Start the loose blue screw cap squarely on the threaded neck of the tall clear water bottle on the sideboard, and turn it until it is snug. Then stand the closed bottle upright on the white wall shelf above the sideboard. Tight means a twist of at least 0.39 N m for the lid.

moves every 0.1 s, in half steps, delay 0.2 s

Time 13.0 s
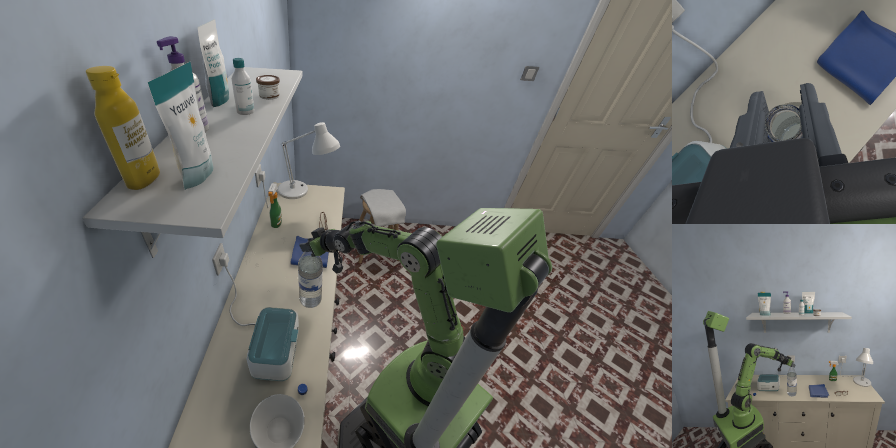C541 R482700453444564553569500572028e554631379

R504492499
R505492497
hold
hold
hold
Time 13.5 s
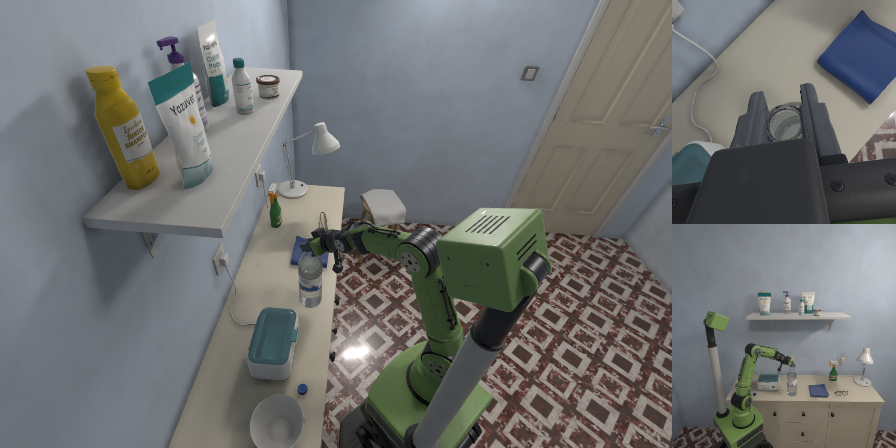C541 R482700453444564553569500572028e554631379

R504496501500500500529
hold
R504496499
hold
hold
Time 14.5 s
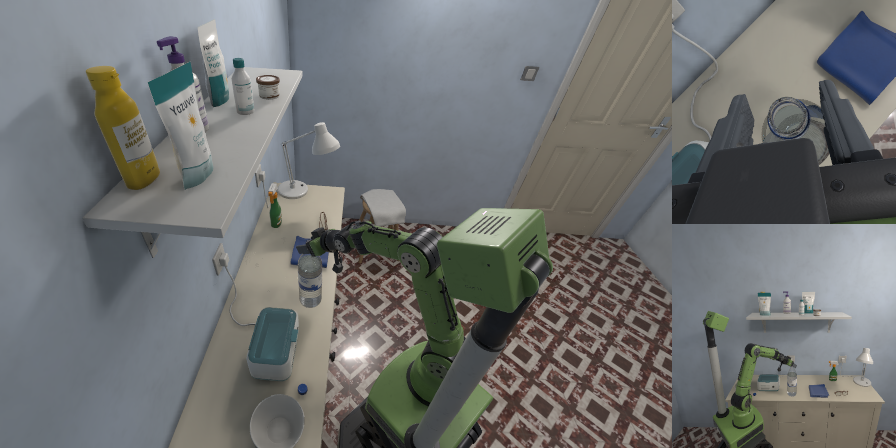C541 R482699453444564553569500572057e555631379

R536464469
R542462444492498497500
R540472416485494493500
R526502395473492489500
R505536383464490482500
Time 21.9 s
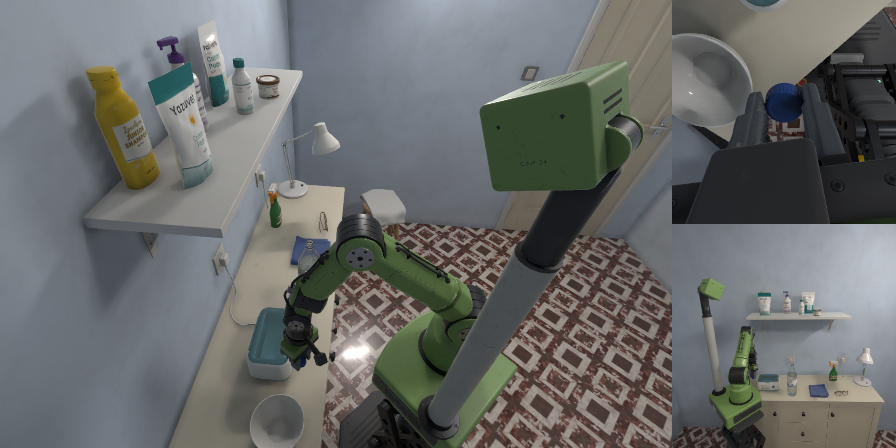C541 R484726363499600500563501578031e517610364

R505462533500472500500
R506446550500458500500
R505428568500444498500
R505416582500432498500
R506410588500426500500
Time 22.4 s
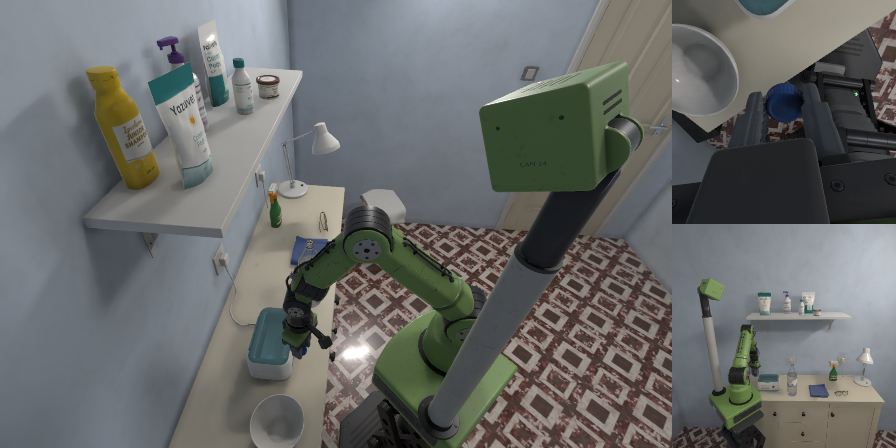C541 R485717372500600501540499591031e524603368

R505406590500424500500
R505406592500422498500
R505410590500422498500
R503418592500422500500
R503430592500422500500
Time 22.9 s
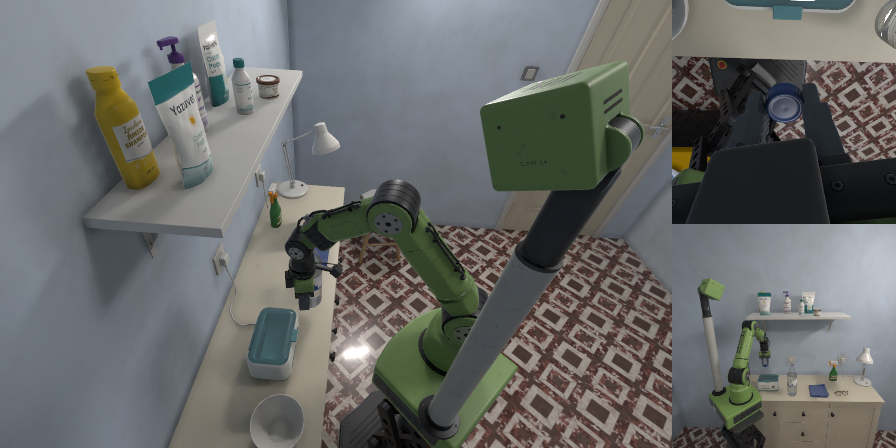C541 R485692396500600500470500596031e534595375

R505446592500422500500
R505460590500422500500
R505474592500422500500
R505486592500424500500
R503492590500424500500
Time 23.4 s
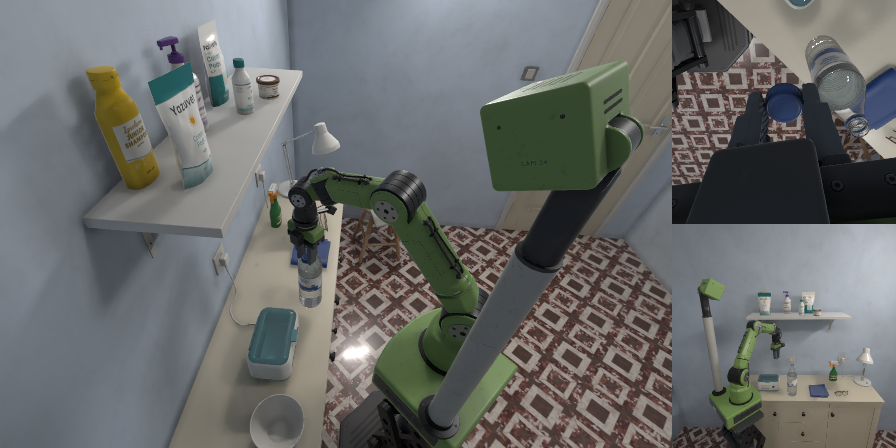C541 R486677422500600500413500550031e535599386

R504494586500428500500
R506496572500438502500
R505496556500450502500
R504494537500466500500
R502496523500482500500
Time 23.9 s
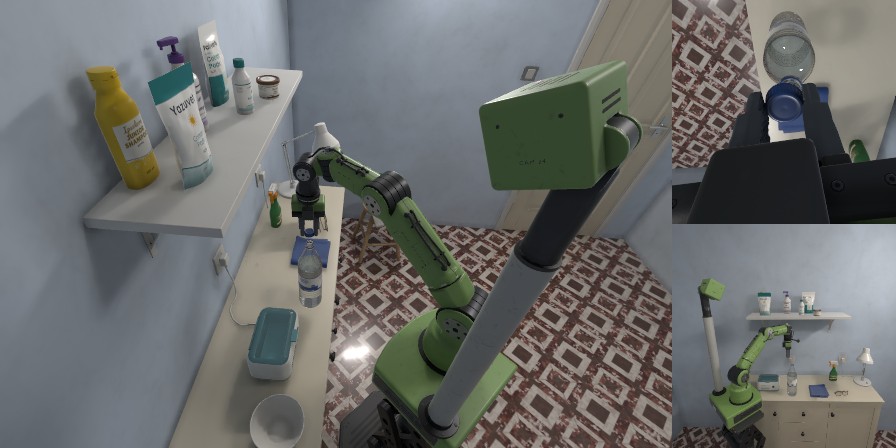C541 R487675444501600500401501487031e534612405

R502498511500492502500
hold
hold
hold
hold
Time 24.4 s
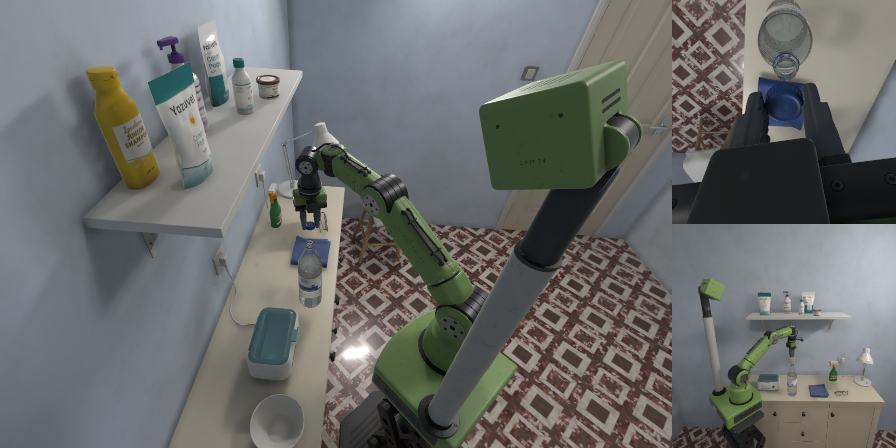C541 R487675449500600500403500474031e535615409

hold
R503498496
hold
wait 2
R504506501500498500500
R504516501
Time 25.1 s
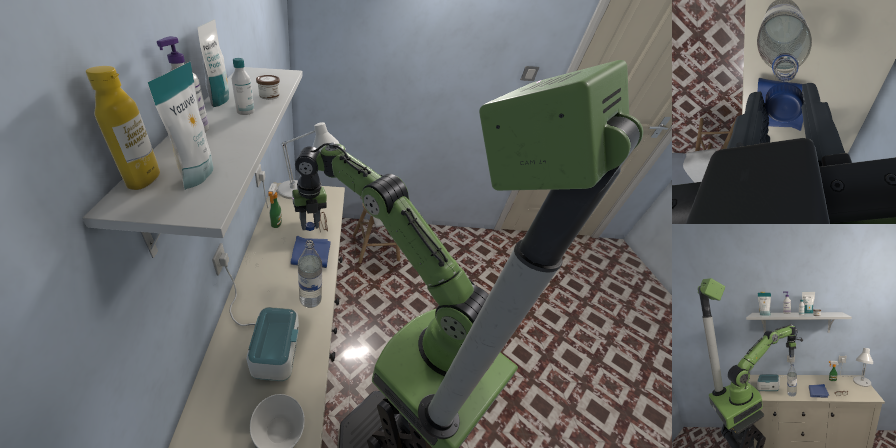C541 R487675448500600500403500474031e535615408

R501532504
R499548506
R501556506
R501550504502500500500
R504536503
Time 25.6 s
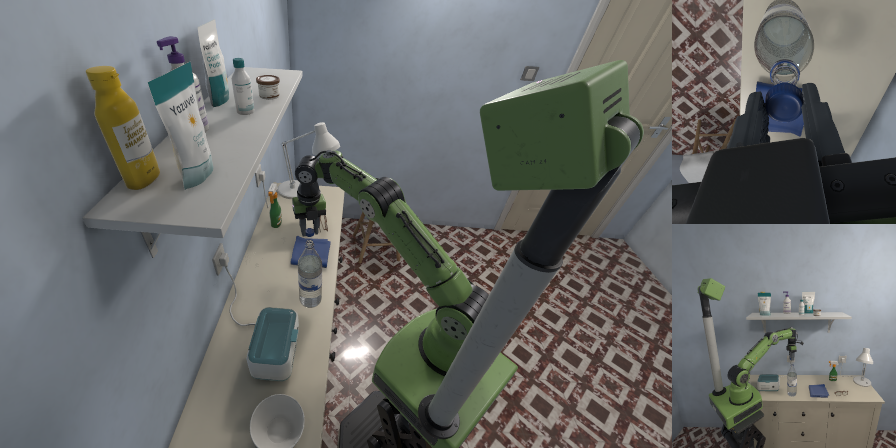C541 R486684449501600500404500473031e533617409

R504520501
R504508499
hold
hold
hold
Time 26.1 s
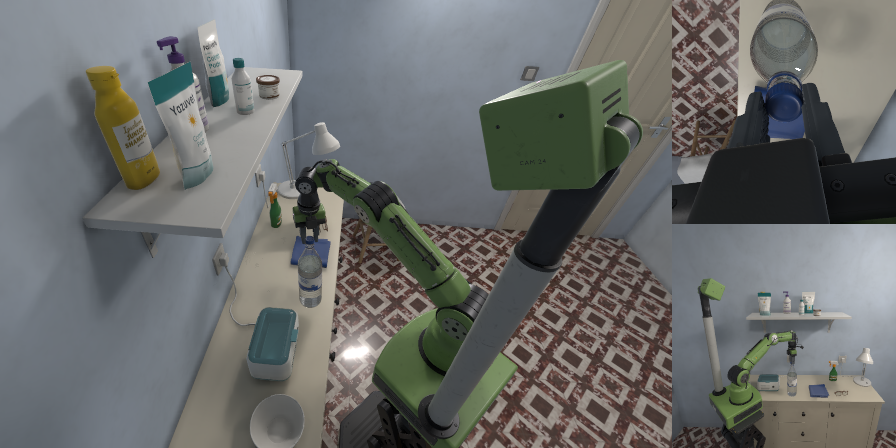C541 R486692450500600501404501473031e530620408

hold
R502500500
hold
R504502499
R504504499
R502508498
R502510498
hold
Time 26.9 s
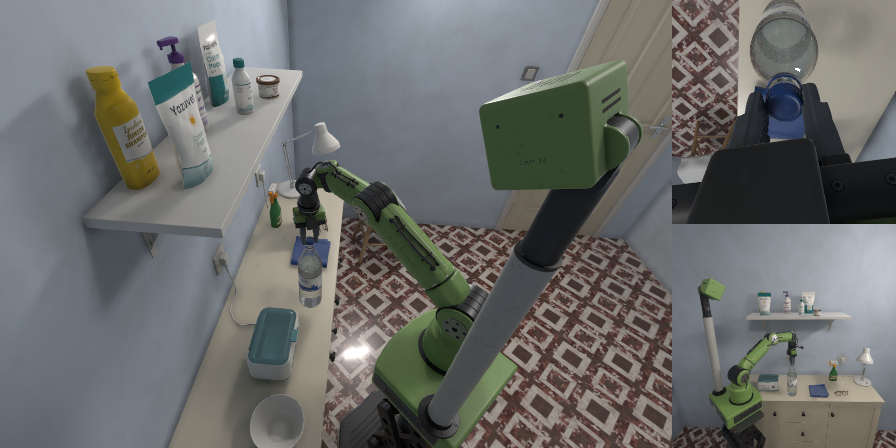C541 R486693450501600501404501473031e529620408

hold
hold
R502500500500504500500
R502504500500522500500
R504510501500546500500
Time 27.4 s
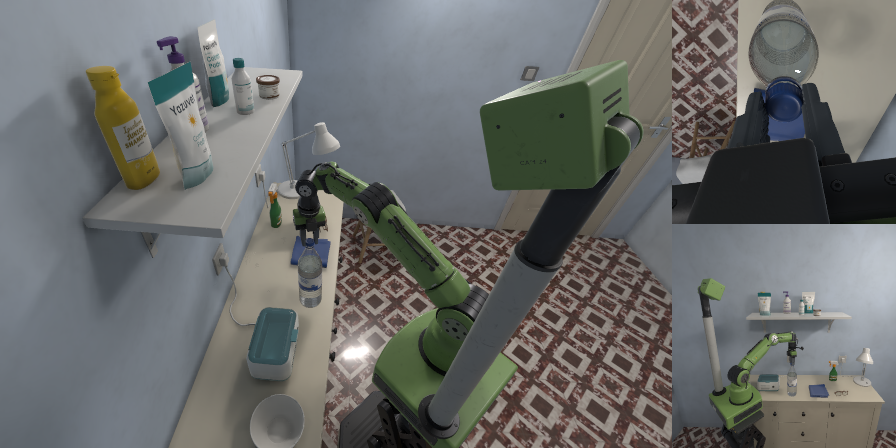C541 R486694450500600500404500473031e529621408

R504516501500574500500
R502520500500598500500
R502524500500608500500
R504524501500608500500
R504526501500610500500
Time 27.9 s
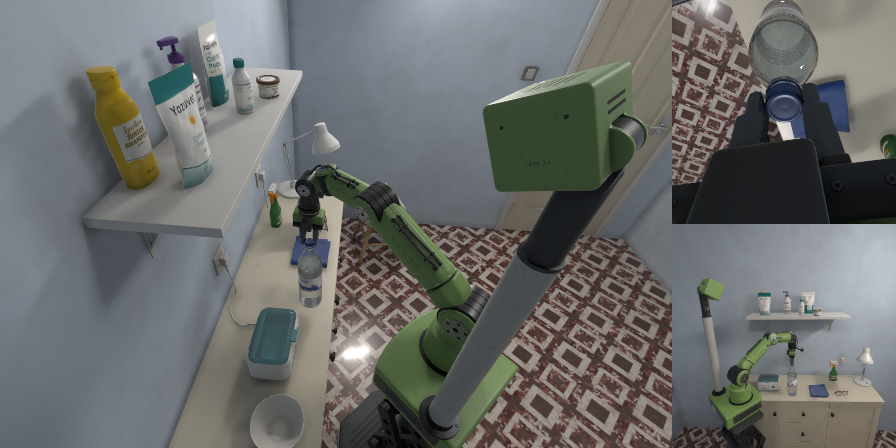C541 R486694450500600501406500535031e530619407

R504526501500610500500
R504526501498610500500
R504526501498608500500
R504526501500608500500
R504526501500608500500
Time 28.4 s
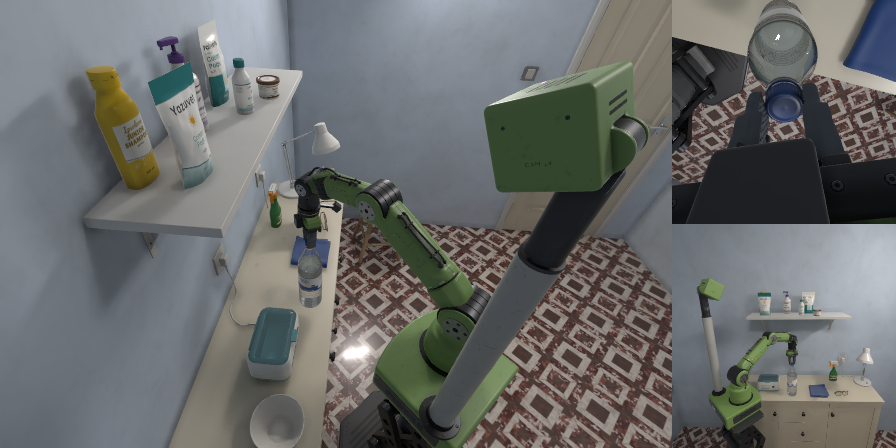C541 R486695450500600501482499598031e531617407

R504528501498610500500
R504526501498610500500
R504526501498610500500
R504526501498608500500
R504526501498610500500
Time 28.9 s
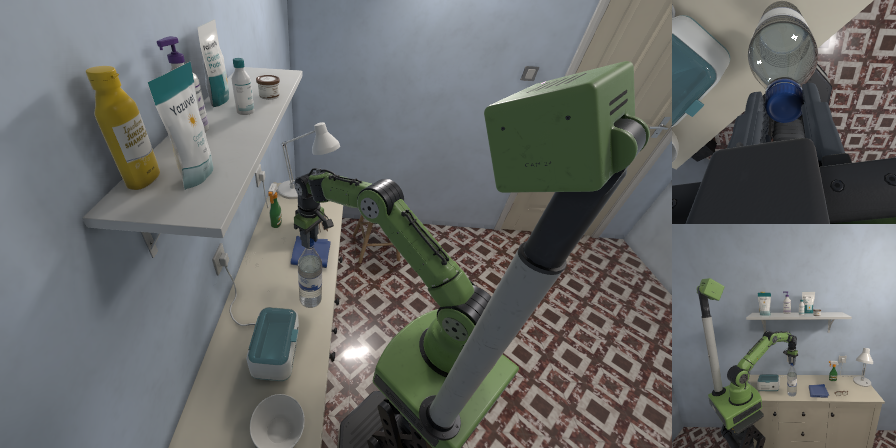C541 R486695450500600501574499567031e531617408

R504526501498610500500
R504528501498610500500
R504526501498608500500
R504526501500602500500
R504526501500596500500
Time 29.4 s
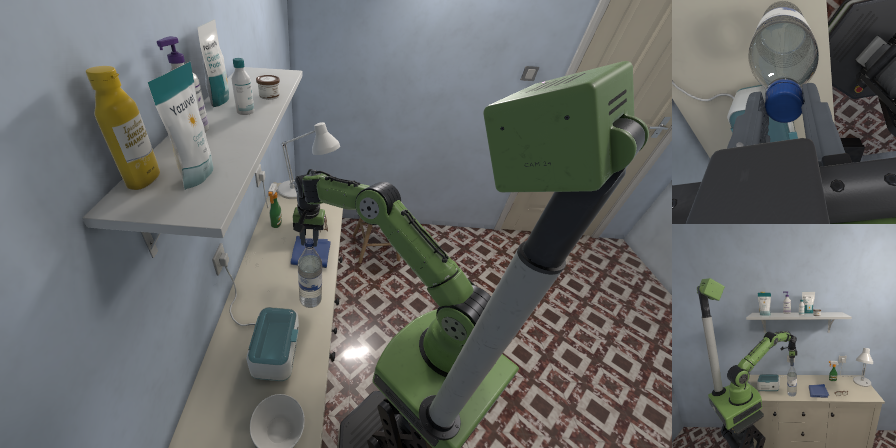C541 R486695450500600501596500471031e530621409

R504526501498576500500
R504526501498556500500
R504526501498540500500
R504526501498532500500
R504526501498528500500
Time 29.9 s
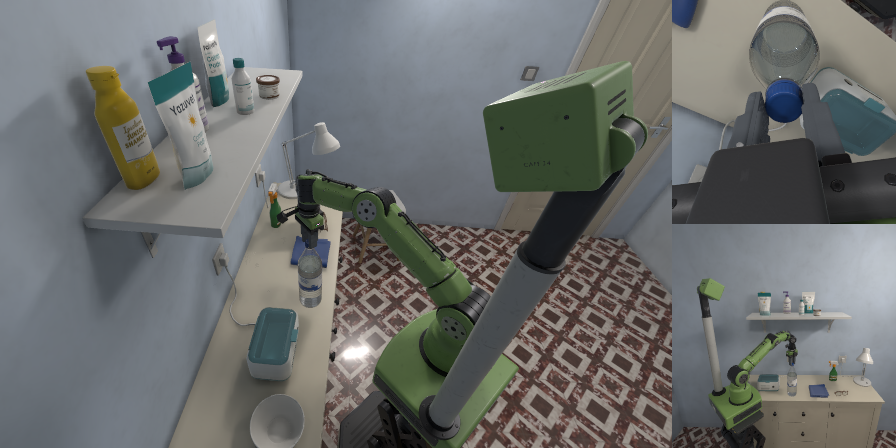C541 R486695450500600501554501416031e529624409

R504526501498524498500
R502526500498522498500
R502528498498520498500
R502528498498518498500
R502528500498516498500
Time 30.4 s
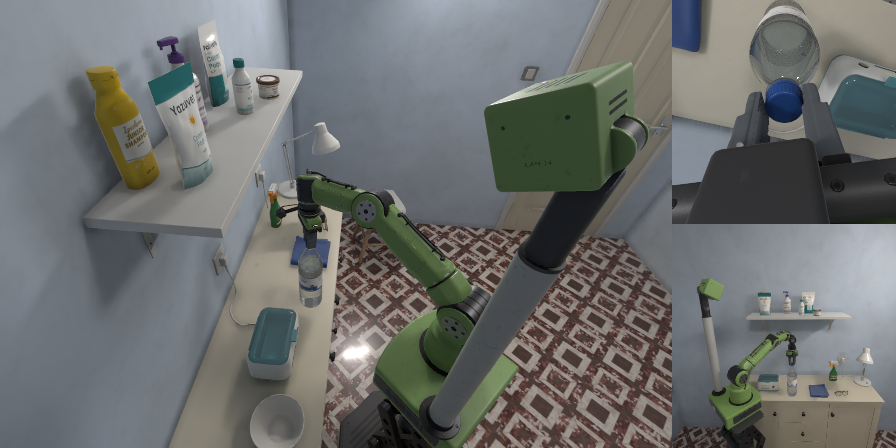C541 R486695450500600501535501407031e528625410

R502526500498516500500
R502526500498516500500
R502526500498516498500
R502528500498516498500
R502528502498516498500
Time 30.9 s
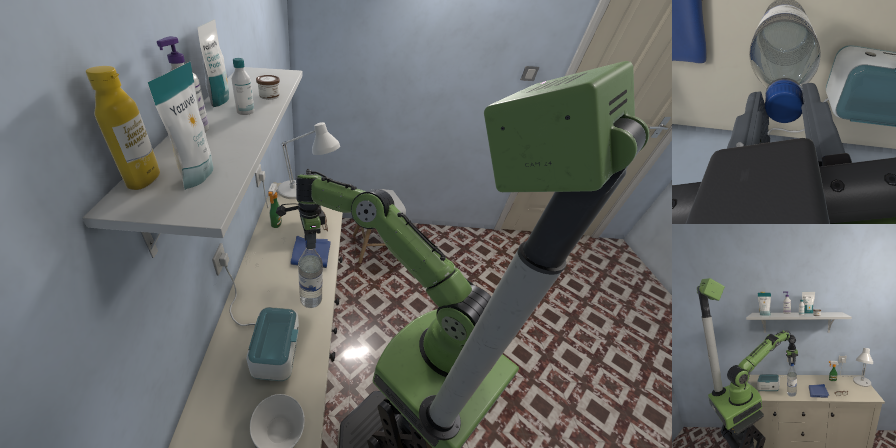C541 R486695450499600501523502403031e528625410

R502526502498516498500
R500526502498516498500
R502528500498516500500
R502528502498514500500
R502528502498514498500
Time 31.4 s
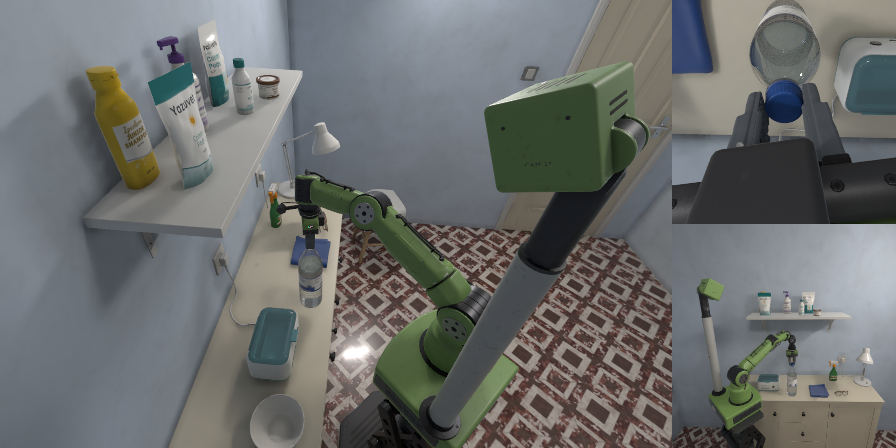C541 R486695450500600501510502401031e527626410

R502528500498516498500
R502526500498518498500
R502526502498516498500
R502528502498514498500
R502526502498516498500
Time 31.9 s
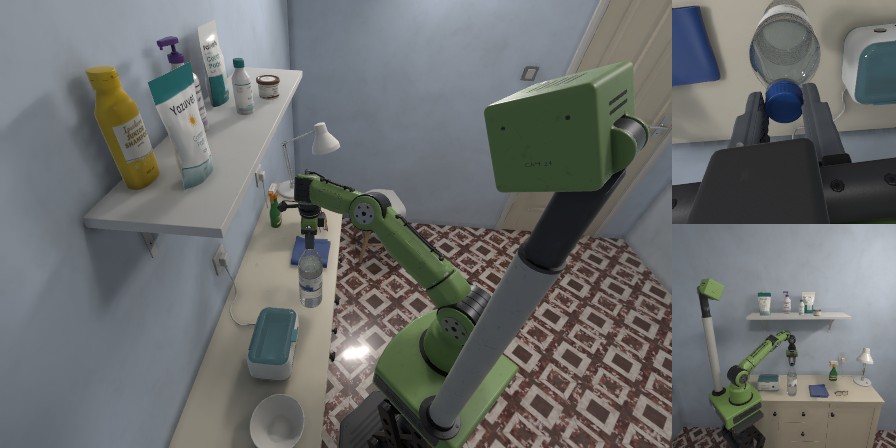C541 R486695450499600501498501400031e526627409

R502526502498516498500
R502526502498514498500
R502526502498514500500
hold
hold
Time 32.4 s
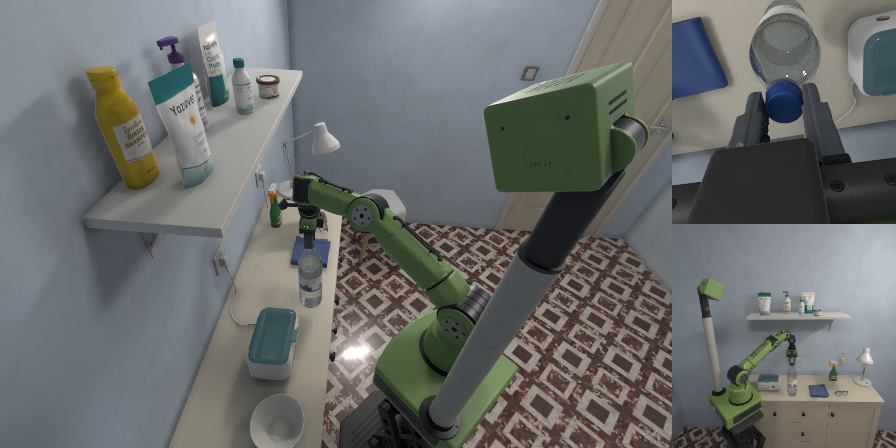C541 R486695450500600501488501401031e526628409

R502526500498504498500
R502528500498506498500
R502528502498508498500
R502528502498510498500
R502530502498510498500
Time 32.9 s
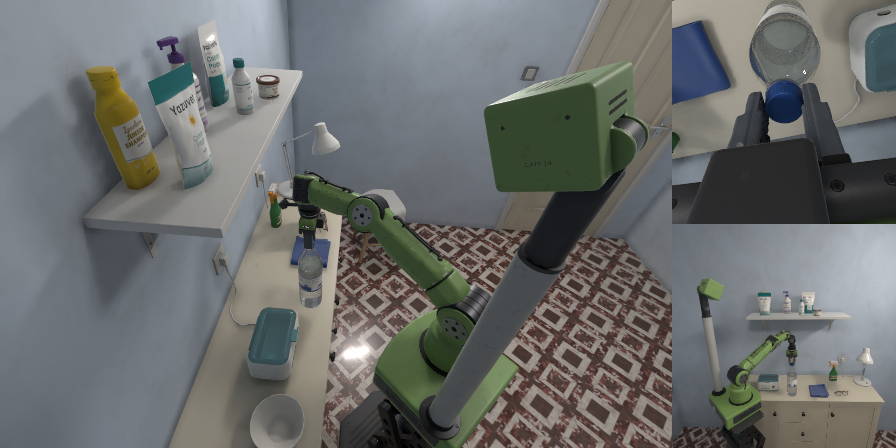C541 R486695450499600501484501401031e526628409

R502530502498510498500
R502530502498512498500
R502528500498512498500
R502528500496510497500
R502530502496510497500
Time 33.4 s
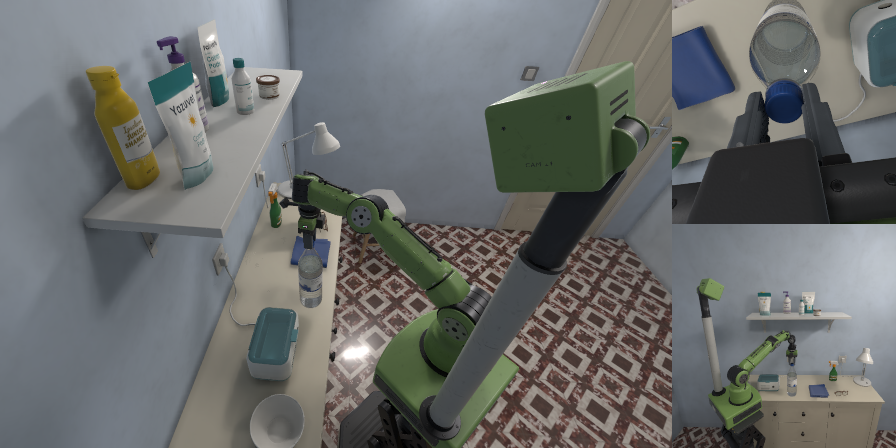C541 R486695450499600502477502403031e525629409

R500530502498510498500
R502528502498512498500
R502528502498512498500
R502530502498510498500
R502528500498510498500
